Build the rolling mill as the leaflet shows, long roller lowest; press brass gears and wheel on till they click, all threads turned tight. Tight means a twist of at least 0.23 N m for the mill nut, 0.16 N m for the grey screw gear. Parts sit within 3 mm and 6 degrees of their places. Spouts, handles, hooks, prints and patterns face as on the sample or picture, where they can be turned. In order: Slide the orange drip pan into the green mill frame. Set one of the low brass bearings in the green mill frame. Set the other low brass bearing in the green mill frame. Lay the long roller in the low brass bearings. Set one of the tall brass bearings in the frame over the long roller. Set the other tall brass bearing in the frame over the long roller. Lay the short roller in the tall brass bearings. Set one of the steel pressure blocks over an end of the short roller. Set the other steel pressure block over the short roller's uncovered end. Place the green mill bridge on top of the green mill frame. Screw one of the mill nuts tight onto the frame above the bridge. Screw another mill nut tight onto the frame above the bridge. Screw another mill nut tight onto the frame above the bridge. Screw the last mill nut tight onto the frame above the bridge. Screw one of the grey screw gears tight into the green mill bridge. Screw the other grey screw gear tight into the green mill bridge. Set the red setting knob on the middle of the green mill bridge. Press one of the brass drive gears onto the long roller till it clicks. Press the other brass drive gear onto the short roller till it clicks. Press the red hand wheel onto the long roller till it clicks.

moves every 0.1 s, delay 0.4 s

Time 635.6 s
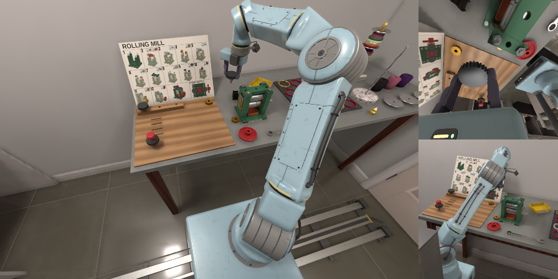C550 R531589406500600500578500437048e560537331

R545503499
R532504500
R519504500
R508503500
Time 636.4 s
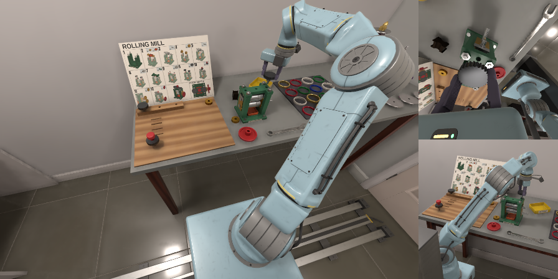C550 R569590405500600499578500437048e576538324

R500501501500495500500
R501503501500491500500
R501504501500490500500
R500506501500493500500e506504501
R500506501500496500500
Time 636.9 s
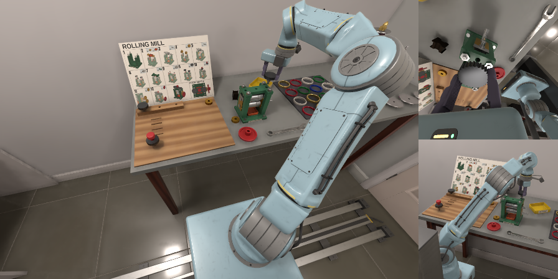C550 R569590405500600499579500438048e576538324

R500506500
R499505500
R500505500
R500505500
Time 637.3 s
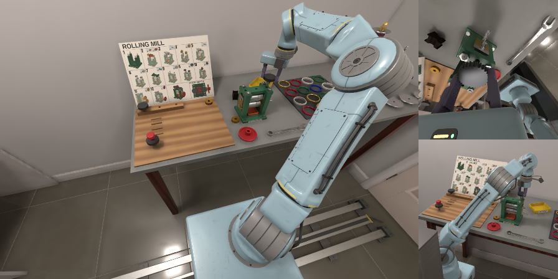C550 R569592405500600499586500448048e578539325

R500504499
R500503500
R500501500
R500500500500503500500
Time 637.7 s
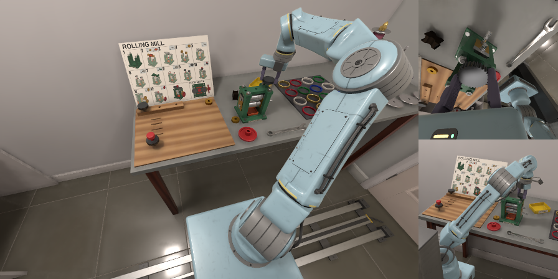C550 R570595406500600499586499450048e579540325

R497500497500520500500
R495500495500538500500e486489494
R493500494500546500500e482487494
R492500496500547500500
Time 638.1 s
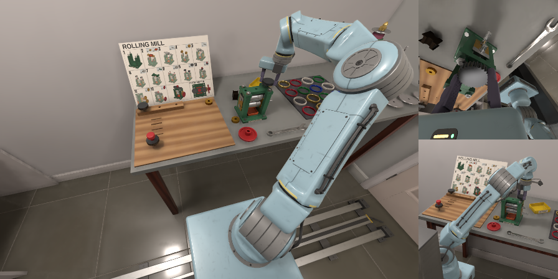C550 R569596405500600499586499450048e579540325

R491500497500549500500
R490500499500549500500
R490500501500549500500
R491500503500549500500
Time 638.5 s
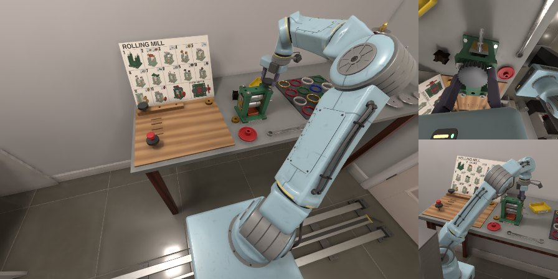C550 R568596404500600499554499416048e574536323

R491500505500548500500e490499505
R492500506500549500500
R493500508500551500500
R495500510499552500500
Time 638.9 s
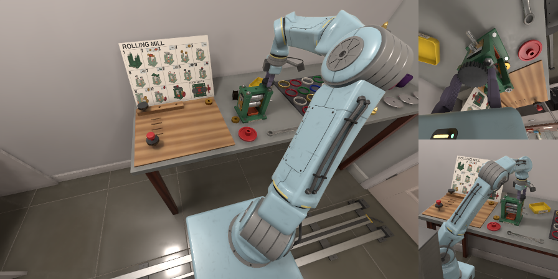C550 R563596403499600499482499402048e568533323

R497500511499552500500
R499500511500553500500
R501500511500553500500e493505510
R503500511500553500500
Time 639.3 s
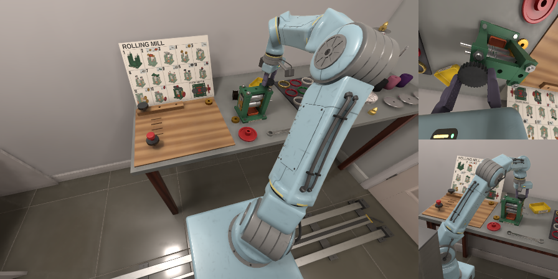C550 R560596405499600500420499441048e563533325

R505500510500553500500
R508500509500555501500
R509500508500556501500
R511500506500557501500
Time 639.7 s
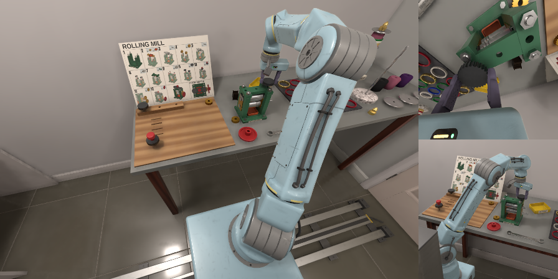C550 R559596410499600500402500518048e558534329

R511500503500555501500
R512500501500556500500e498502503
R512500498500556500500
R511500496500554500500
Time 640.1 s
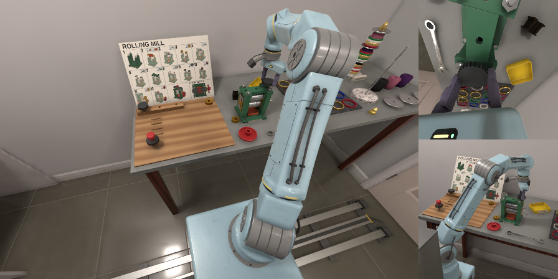C550 R562596414500600500447500585048e554536333

R509500494500553500500
R508500492500554500500
R506500491500554501500
R504500490500553501500
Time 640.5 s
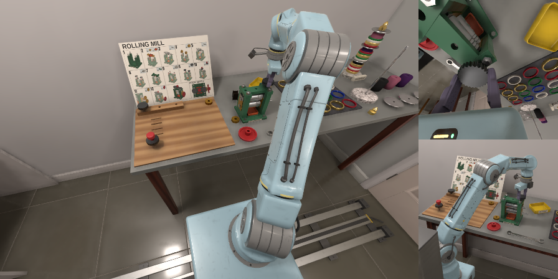C550 R566596414500600500529500596048e552537334

R502500489500553500500
R500500489499552501500e491494494
R498500490499552501500e491495494
R497500492499542501500
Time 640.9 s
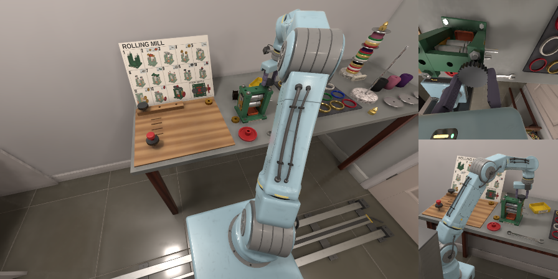C550 R570596411500600500590500544048e548535333

R498500496500521501500
hold
hold
R500501500500500500510
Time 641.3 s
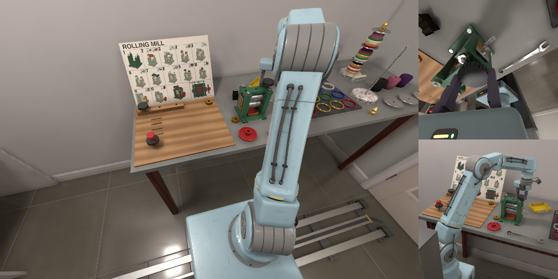C550 R570596407500600500594500467048e543532330

R500501500500500500509
hold
R500500500500500501500
R500500501500498501500
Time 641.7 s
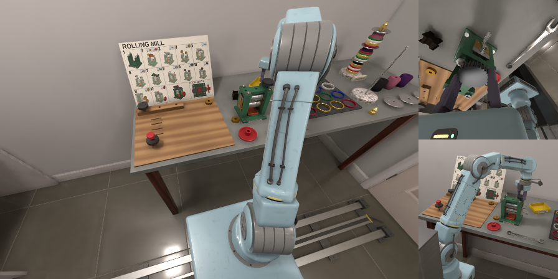C550 R570596405500600500587499450048e542532330

R503500504500481500500
R506500508500460500500
R506500511500449500500
R502499512500448500500
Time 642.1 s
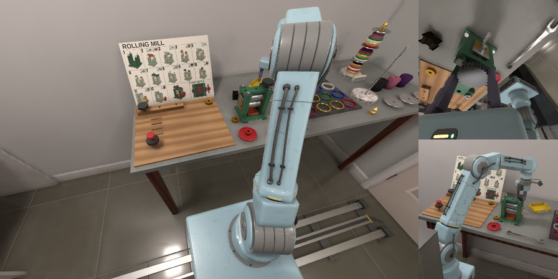C550 R570597405500600500586500450057e542532330

R497499513500448500500
R495500513500446500500
R493500510500447500500e511506506
R491500508500448500500e510505504
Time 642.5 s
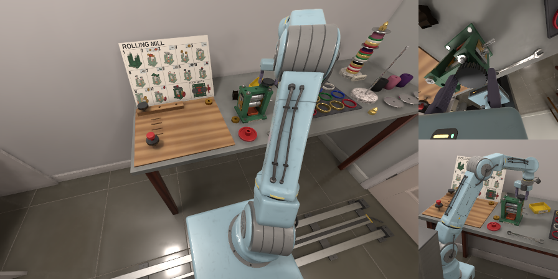C550 R571597408500600500600500498057e546534332

R489500507500446500500e508504503
R487500505500445500500e506502502
R487500502500445500500e505500499
R486500498500445500500
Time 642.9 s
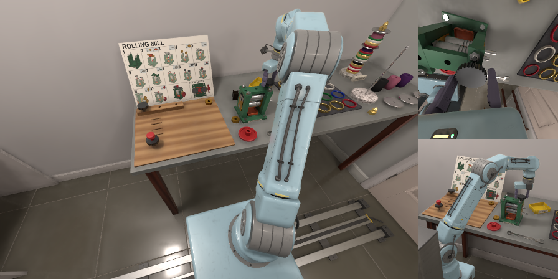C550 R570596414500600500571500570057e550537335

R486500495500444500500
R488500493500443500500
R490500491500444500500
R493499490500446500500
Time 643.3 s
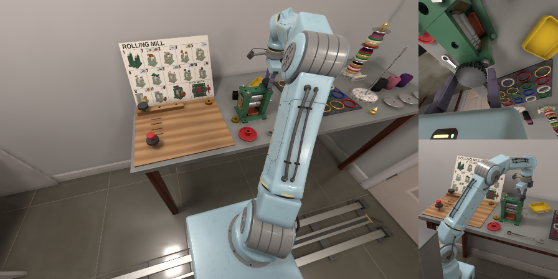C550 R564596416500600500495500600057e553538335

R495499488500447500500e510495489
R498501487500447500500e512495488
R500500486500446500500e511494488
R502500488500448500500e510495489
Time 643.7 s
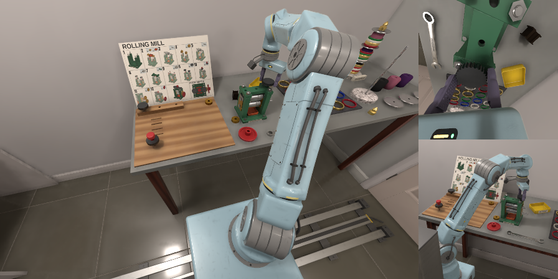C550 R559597413500600500421500561057e555536332

R505500489500448500500e511496490
R507500490500449500500e512498490
R509500491500450500500e513499491
R511500493500450500500e514501493
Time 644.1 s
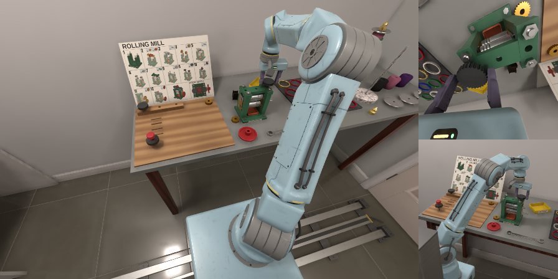C550 R558596407500600499401500484057e559533327

R511500495500451500500e514502495
R511500498500451500500e514504497
R512500500500451500500e515505500
R512500502500452500500
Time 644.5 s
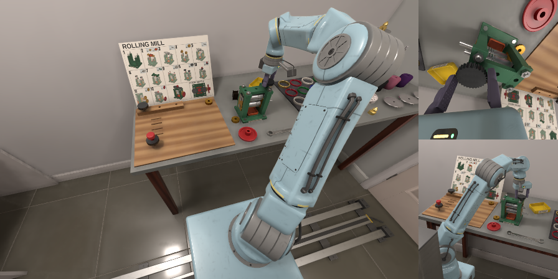C550 R560596403500600499441499419057e565532323

R511500504500452500500
R510501506499450500500e524517507
R509501508500449500500e536527510
R507500508500461501500e531526510
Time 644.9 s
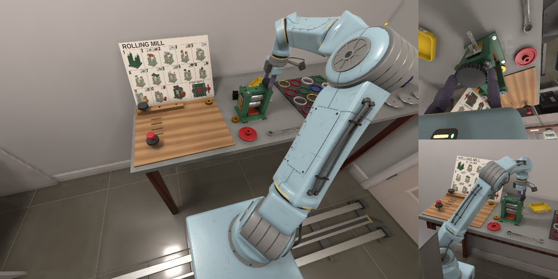C550 R565597402500600499512499401057e571534321

R501499506500481500500e516516508
R497500503500495500460e505506505
R498500501500500500460e501502502
R500500500500501500460
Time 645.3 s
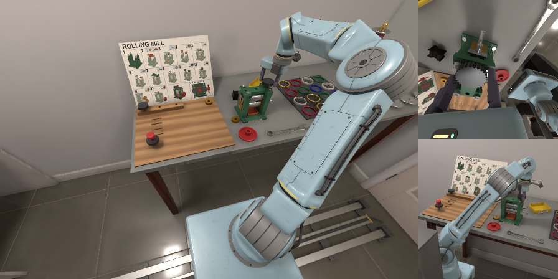C550 R570597404500600499577499436057e581541324

R500500500500500500460
R500500500500500500490
R500500500500500500490
R499500497500512500490e492492497
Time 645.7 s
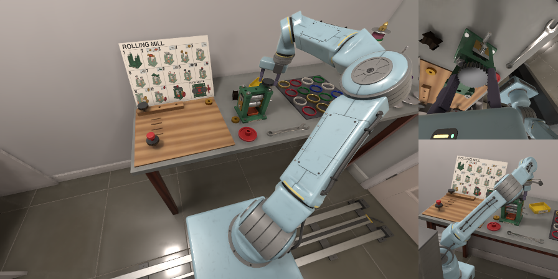C550 R570597406500600499587500450050e586545326

R496501494500533500500e476479492
R493501493500546500500e464472490
R492501494500549500500e469478492
R491500495500551500500
